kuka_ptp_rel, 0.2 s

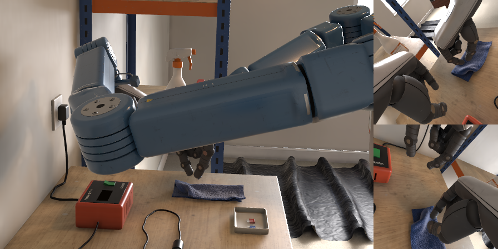R joints 92 13 -108 107 46 -76 99, 684 118 70, 4 -1 -100, 99 9 4, 0, tips 22 53 175, 26 79 175, 7 62 104, -14 57 92, -30 56 84. L joints 66 48 -60 89 98 -72 -42, 772 245 133, 0 -1 -100, -26 97 0, 21, tips 22 -37 177, 21 -96 178, 9 -62 106, -14 -57 94, -30 -55 84. Torso joints 417. Camera -475 1171 589, 73 -64 -24, -66 -75 3

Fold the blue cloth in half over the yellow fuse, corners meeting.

R: PTP_REL {A1 -0.79, A2 -2.21, A3 0.16, A4 -0.71, A5 0.37, A6 -6.20, A7 7.07}
R: GRIP(8.2)
R: SET_thumb({thumb_x -1.6, thumb_y -15.5, thumb_z 4.8})
R: SET_index({index_x -2.1, index_y 16.8, index_z 5.3})
R: SET_middle({middle_x -1.1, middle_y 0.0, middle_z 3.0})
R: SET_ring({ring_x 0.0, ring_y -0.3, ring_z 3.0})
R: SET_little({little_x -0.9, little_y -0.6, little_z 2.9})
L: PTP_REL {A1 -0.21, A2 0.00, A3 -0.06, A4 -0.04, A5 -0.08, A6 0.20, A7 -0.14}
L: GRIP(20.9)
SET_torso({t1 3.0})
